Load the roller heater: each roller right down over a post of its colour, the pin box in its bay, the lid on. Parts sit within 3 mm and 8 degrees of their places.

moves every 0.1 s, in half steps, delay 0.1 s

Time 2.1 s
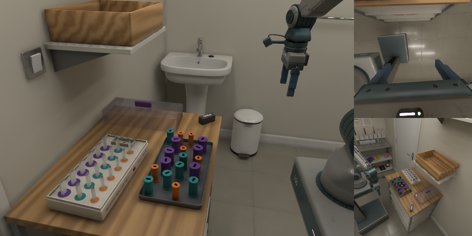C527 R594584470500600501516499599110e607483393

hold
R498500500
R487500495
R467502490
R446502484
R426504474498500502500
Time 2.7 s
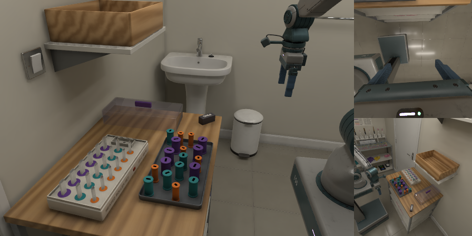C527 R591584469500600501516499599110e607483393

R410504461
R398502448
R390502435498500500500
R387502420
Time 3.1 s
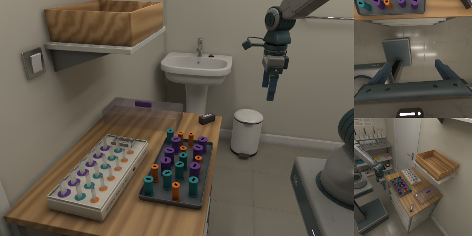C527 R573585461499600500516500599110e606483392

R388502404
R394498391
R406498383
R419498379
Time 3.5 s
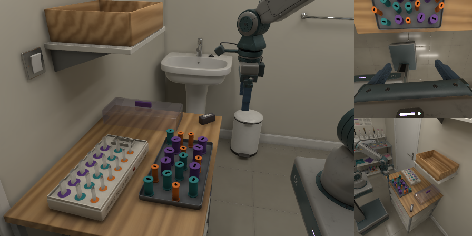C527 R549585441500600499516501599110e605483390

R433498378
R449498381500500500500e499500482
R461498391
R469498392500500498500
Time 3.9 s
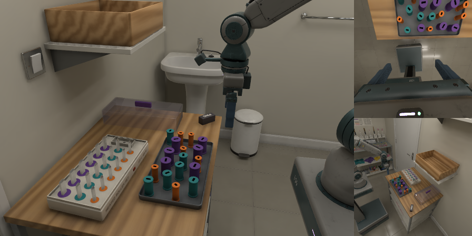C527 R534585415500600499516501599110e606482386

R478498402
R488498435500498500500
R496500465
R499500484
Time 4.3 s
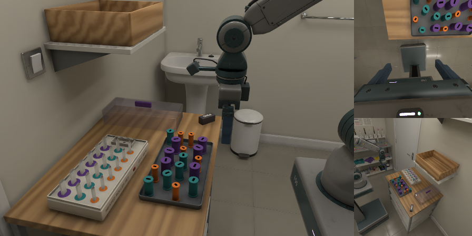C527 R530584398500600500515500599110e606482385

R499500494
hold
hold
B504500504
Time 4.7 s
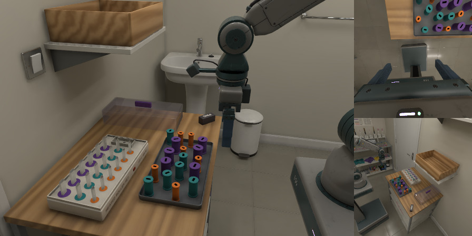C527 R530584396500600500515500599110e606482384

B517500516
B533501532
B545502544
R494502497 B547502546
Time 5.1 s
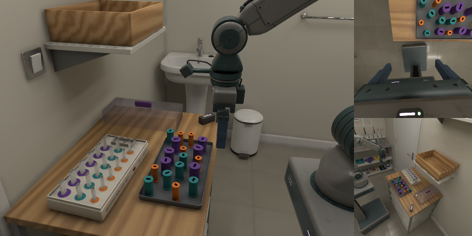C527 R524584393500600500511500599110e599482384

B540501537
B525501523
R504498503 B511500504
R506498503 B509500482
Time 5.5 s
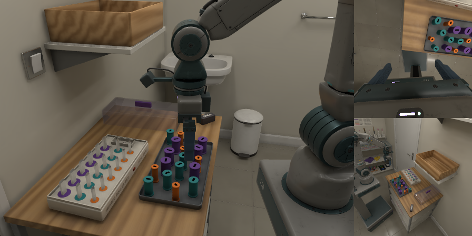C527 R505584383501600500500500600110e582482383

B516500461
R495502503500502500500 B524499446
B528499440
B527499444
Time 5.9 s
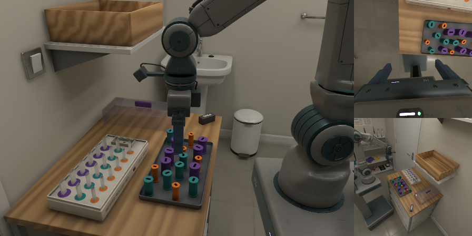C527 R500584392500600500509500600110e576482385

B520499458
B511500477
hold
R503498496
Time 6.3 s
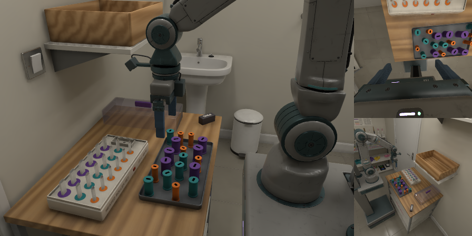C527 R493584406500600500522500597110e568482389

hold
hold
hold
hold
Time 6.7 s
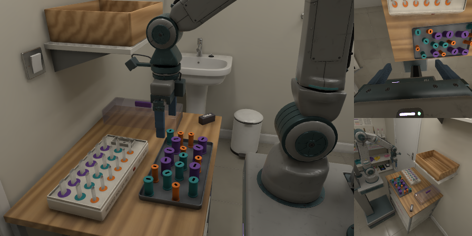C527 R493584405500600500522500598110e568482389

hold
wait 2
R500498500e504508499
Re508514500
Re510518500
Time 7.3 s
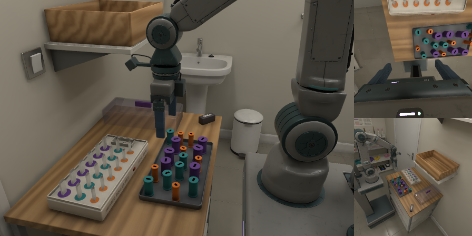C527 R493584405500600500522500598110e569483389

Re511518498
Re511522498
Re513526498
Re513530498
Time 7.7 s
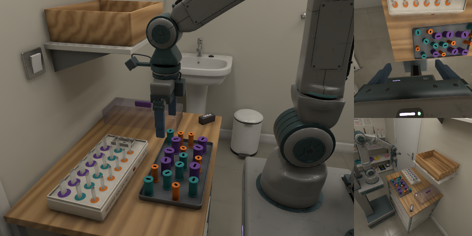C527 R493584405500600500522500598110e571487389

Re514532499
Re513534498
Re513538498
Re513540498
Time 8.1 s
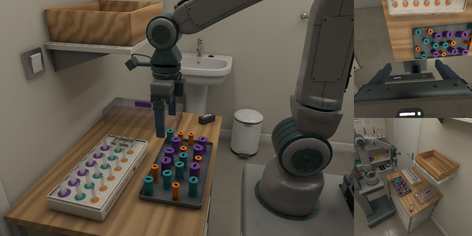C527 R493584405500600500522500598110e574494388

Re513542498
Re511542498
R498500500e511542498
Re508542500
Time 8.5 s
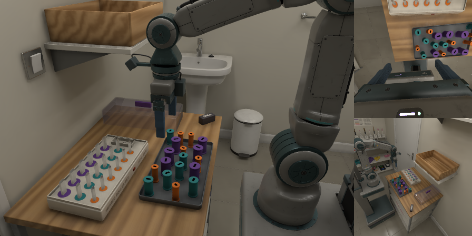C527 R494584405500600500522500598110e577502388

Re508542500
R500500502e506542499
Re506542499
Re504542499
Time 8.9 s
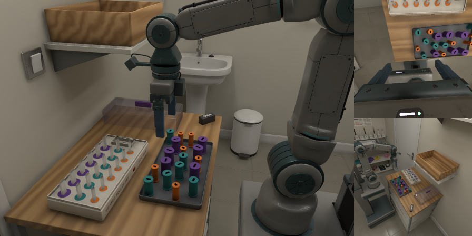C527 R493584405500600500522500598110e578511388

Re504542499
Re502542500
Re502542500
Re500542500
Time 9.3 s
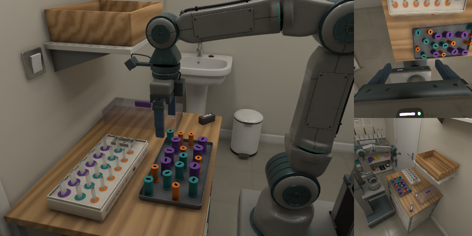C527 R493584405500600500522500598110e579520387

Re500542500
Re498542500
Re498542500
Re496542501
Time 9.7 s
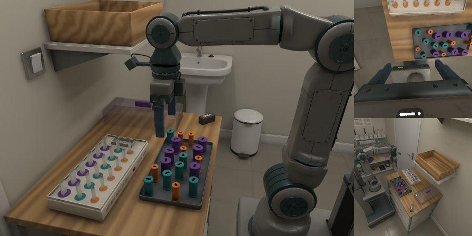C527 R494584405500600500522500598110e580529387

Re496542501
R498502500e494542501
Re494534501
Re494526501
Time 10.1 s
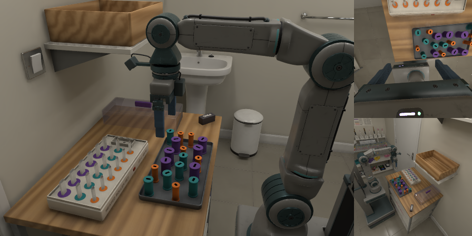C527 R493584405500600500522500598110e579538388

Re496520501
Re496518501
hold
Re498512500
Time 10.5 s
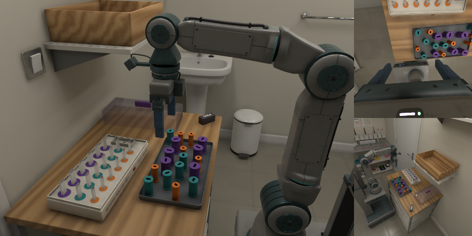C527 R493584405500600500522500598110e578543388

hold
hold
hold
hold
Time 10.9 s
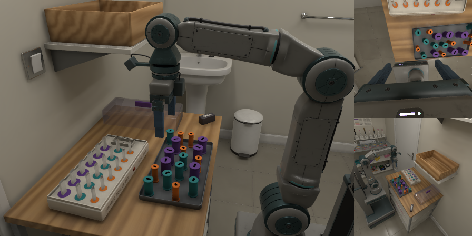C527 R493584405500600500522500598110e578544388

R499520514500500500460
R499540528500498500460
R498558544500498500460
R498570553500498500477
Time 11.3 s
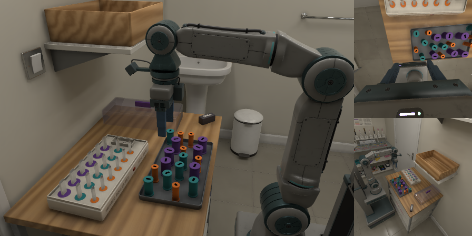C527 R493589409500600500521500598067e577544388

R497580560500498500500
R496586562
R496588564502498502500
R498588565502496502500
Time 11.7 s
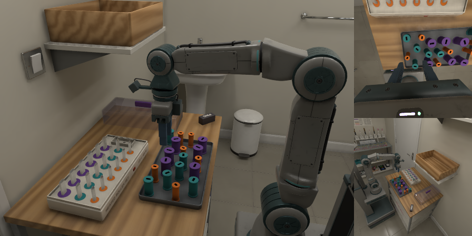C527 R492609423500600500519500598047e573544389

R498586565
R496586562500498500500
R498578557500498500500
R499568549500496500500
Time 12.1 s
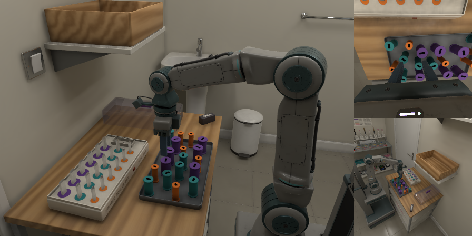C527 R491625435500600500518500598047e567544392

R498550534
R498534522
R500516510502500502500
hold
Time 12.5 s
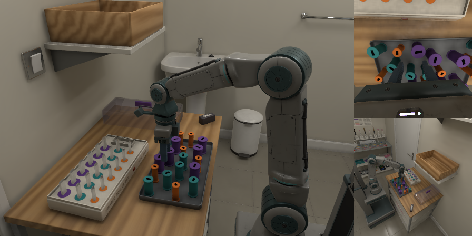C527 R491635441500600500516500599047e559545395

hold
hold
R502486513500492500500
R505476529500484500500
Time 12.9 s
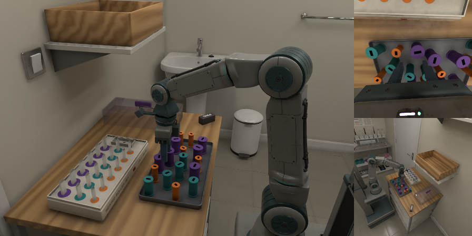C527 R491635442499600500515500599047e560545395

R508486552500480500500
R510506565500478500500
R510516557500480500500
R507516538500484500500
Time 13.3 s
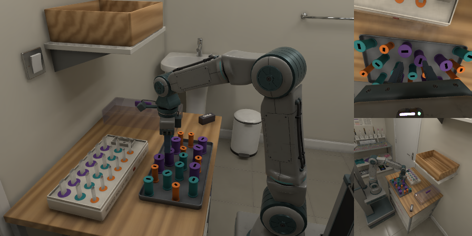C527 R493633453499600500501500600047e557546397

R503510517
R501504506502496498500
hold
R500500498500500500500
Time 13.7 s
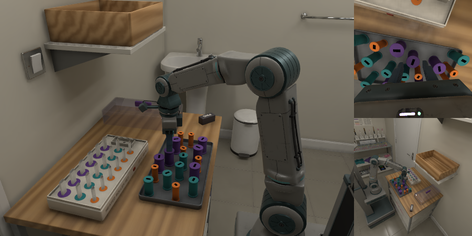C527 R493635456500600501494499600047e554547399

hold
hold
R500512500
R502524502
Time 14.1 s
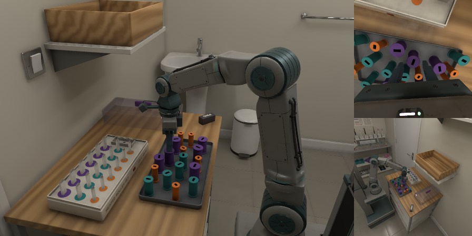C527 R494635456500600500495500600047e554547399

R502536502
R500540500
R498534498
R500522500
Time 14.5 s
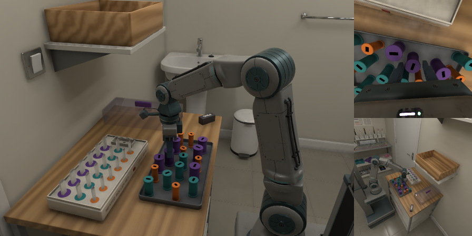C527 R494643456500600500495500600047e552548400

hold
R500502500
hold
R500500500500500500486
hold
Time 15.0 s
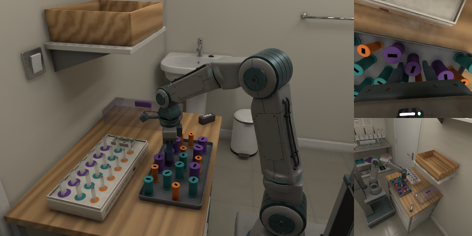C527 R494644456500600500495500600047e551548401

hold
hold
R500488500
R500466500500500500494
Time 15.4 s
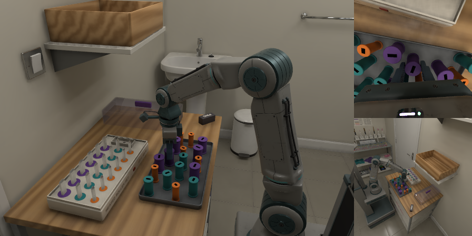C527 R494644456500600500495500600037e551548401

R500440500
R500420500
R496416489500506500500
R493426470500518500500
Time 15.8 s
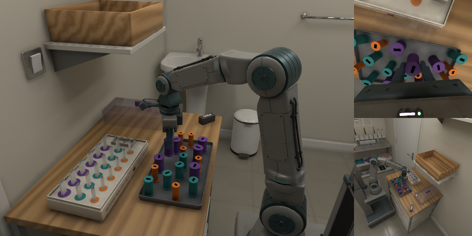C527 R494629456499600500497500600037e556546398

R482448446500528500500
R469472425500534500500
R457486417500538500500
R446492419498540500500
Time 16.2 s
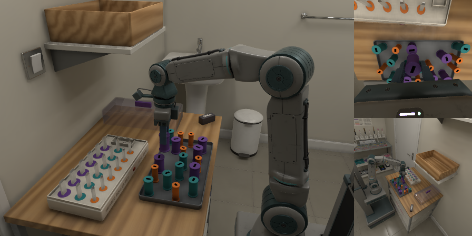C527 R489621444499600501516499599037e560545395

R436492427498540500500
R429492432500538500500
R424494439500538500500
R419492444500540500500
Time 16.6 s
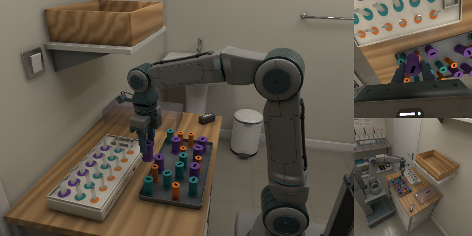C527 R475619428500600501544500590037e556546393

R414494451500540500500
R411492455500540502500
R410492461500540502500
R409492465500538502500
